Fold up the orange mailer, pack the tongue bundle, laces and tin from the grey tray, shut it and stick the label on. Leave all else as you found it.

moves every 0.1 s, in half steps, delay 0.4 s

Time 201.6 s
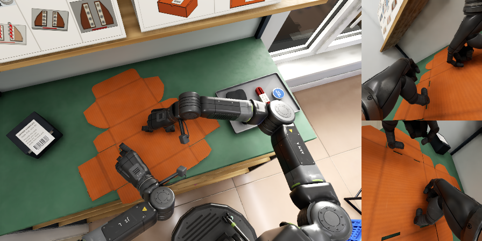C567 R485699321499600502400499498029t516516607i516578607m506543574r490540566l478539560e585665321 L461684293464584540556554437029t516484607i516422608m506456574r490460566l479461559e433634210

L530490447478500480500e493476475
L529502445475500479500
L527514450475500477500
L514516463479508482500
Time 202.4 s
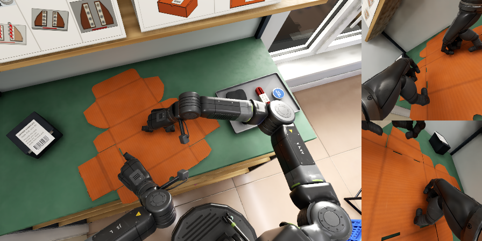C567 R485699321499600501400499498029t516516607i516577608m506543574r490540566l478539560e585666321 L468684280482596520564527428029t516484607i516422608m506456574r490460566l479461559e432629204

L485504482498534501500
L484504485497534499500
L484506485497532499500
L483506483497532499500
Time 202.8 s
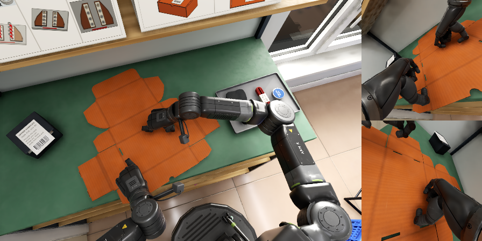C567 R485699321499600502400499498029t516516607i516577608m506543574r490540566l478539560e585666321 L468686275489598517551520416029t516484607i516422608m506456574r490460566l479461559e427632193

L485506482497534499500
L485506482499534498500
L486506484499532498500
L487504488499526498500e504500464
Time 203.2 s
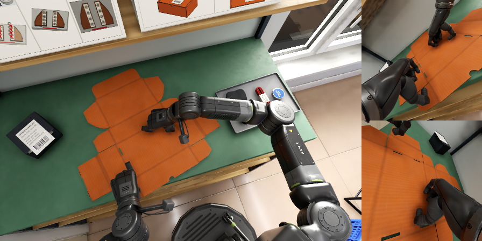C567 R485699321499600502400499498030t516516607i516578607m506543574r490540566l478539560e585666321 L465687272493598518530519406029t516484607i516422608m506456574r490460566l479461559e425634179

Ri499502501
hold
hold
hold
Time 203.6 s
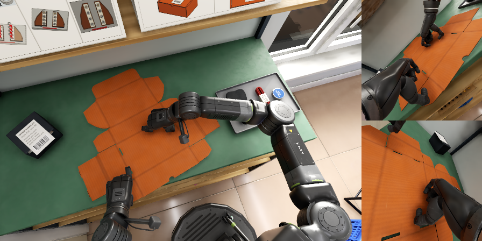C567 R485699321499600502400500498030t516516607i516578607m506543574r490540566l478539560e585666321 L462688268498598518507518402029t516484607i516422608m506456574r490460566l479461559e424637168

hold
hold
Rt503497501 L499502503
hold
L499502504
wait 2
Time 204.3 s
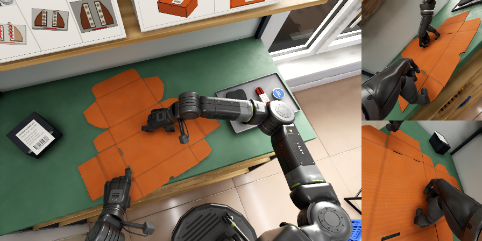C567 R485699321500600502400500498030t516516607i516578607m506543574r490540566l478539560e585665321 L462688267500598518502518402029t516484607i516422608m506456574r490460566l479461559e424636165

hold
Ri499502502 L508500499498488501500
L518500498498474501500
L525500498498466501500
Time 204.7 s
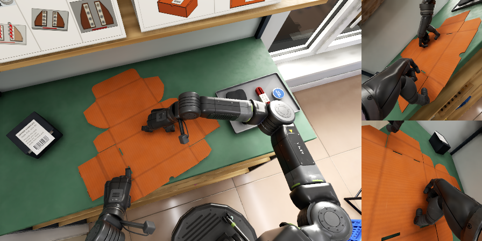C567 R485699321500600502400500498030t516516607i516578607m506543574r490540566l478539560e585665321 L462688267500598518502518402029t516484607i516422608m506456574r490460566l479461559e424636166

Rt503498501 L525500498500466500500
Ri499502501 L525502498499466498500
L523504498499466498500
L523506500498466501500e508482569
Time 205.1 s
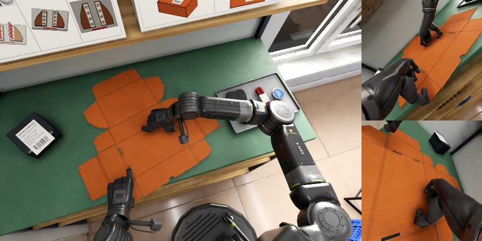C567 R484699321499600502400500498030t516516607i516578608m506543574r490540566l478539560e585665321 L464688266498599517513517402029t516484607i516422608m506456574r490460566l479461559e424636168

R501538497497500499500 L521510499498466501500
Rt502498501 L519514500500466500500
L515520499499466498500
L509522501497466499500
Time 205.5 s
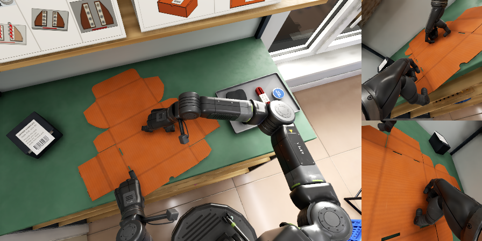C567 R485699321499600502400499498030t516516607i516578608m506543574r490540566l478539560e585665321 L469689265494599516536517408029t516484607i516422608m506456574r490460566l479461559e424635178

Rt502499501 L505526502498468501500
L501532502507478508500e515514554
L500536500516492515500e510524541
L500532500523500522500e512528540
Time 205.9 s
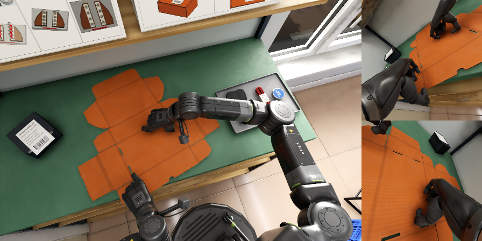C567 R485699321499600501400499498030t516516607i516578608m506543574r490540566l478539560e585665321 L473692265491599514557516420029t516484607i516422608m506456574r490460566l479461559e427633192

L499526503525500523500e513530542
Ri499501501 L494516508518500515500
Rt501498501 L490506514506500506500
L489500517
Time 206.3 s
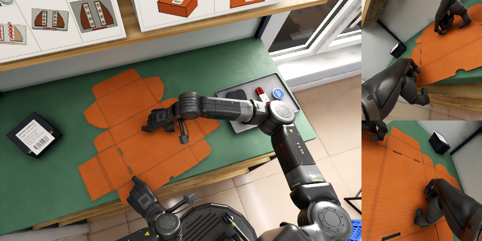C567 R485699321499600501400499499030t516516607i516579607m506543574r490540566l478539560e585665321 L473698265482597519565526429029t516484607i516422608m506456574r490460566l479461559e430636203

Ri500500501 L489498517
L493490511
L496480506
L495472504
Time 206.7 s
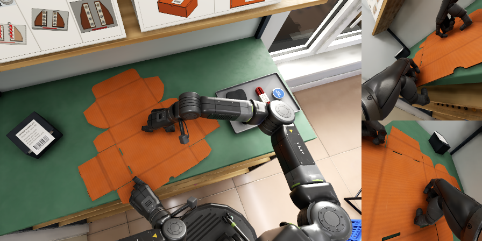C567 R485699321499600501400499499030t516516607i516578607m506543574r490540566l478539560e585666321 L472700267473592529562540433029t516484607i516422608m506456574r490460566l479461559e431641209

L494466506
L493462509503500503500e502472493
Rt501498501 L492460513509500507500e504472499
Rt500498502 L493460515513500512500
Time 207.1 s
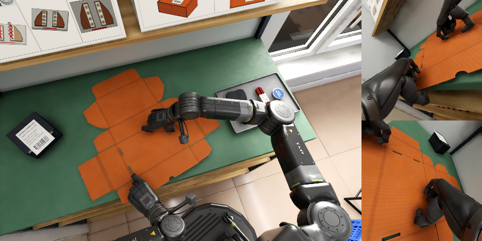C567 R485699321499600501400499499030t515516607i516578607m506543574r490540566l478539560e585666321 L471698269473592529562539432030t516484607i516422608m506456574r490460566l479461559e431639208

L491464516515500514500
L493476511510500509500t500498499
Ri500500501
Lt500498498
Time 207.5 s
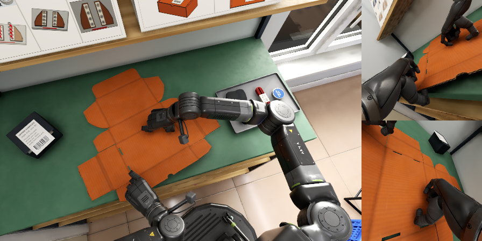C567 R484699321499600501400499499030t515516607i516578608m506543574r490540566l478539560e585665321 L470690271470590533561544434031t516485608i516422608m506456574r490460566l479461559e431635207

Lt500497498
Ri500499501
Lt500498498
hold
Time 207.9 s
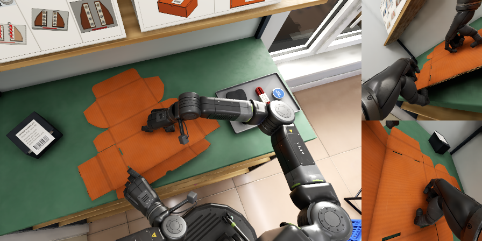C567 R485699321500600501400500499030t515516607i516578608m506543574r490540566l478539560e585665321 L469686272465586538558552437030t516485608i516422608m506456574r490460566l479461559e432633208

Rt500499502 L498496505502500499500
L493486511506500506500
L488478519513500512500
L484476527513500512500t501500499
